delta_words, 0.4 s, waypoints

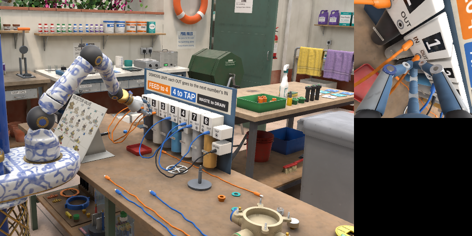R -135 526 2046, 65 53 55, 76 -42 -49, 0, tips 0 -7 147, 6 4 145, -7 6 146. Base. Camera 741, 1 26 97, 100 -4 0

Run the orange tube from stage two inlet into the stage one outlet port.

R right 1 down 1 tipaway 1 cw 1 tipright 1 open 14t500490499i509505500m492502500 B500500500
